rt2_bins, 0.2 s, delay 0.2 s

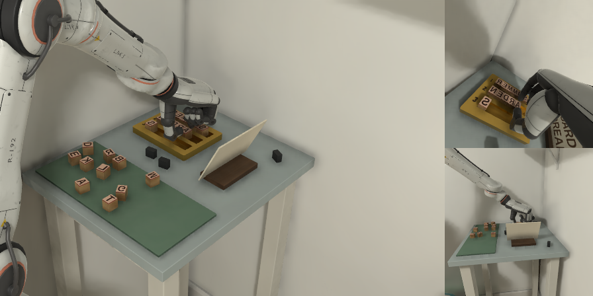R 730 79 25, 13 1 -99, 97 -21 12, 10, tips 24 44 155, 25 88 157, 9 62 97, -14 59 84, -31 57 76. Camera -270 -539 769, 74 38 -55, 49 -87 6

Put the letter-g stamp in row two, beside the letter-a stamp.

0 129 128 130 128 128 128 238 128 128 128 128 128 128 128 128 129 128 128 129 128 127 129
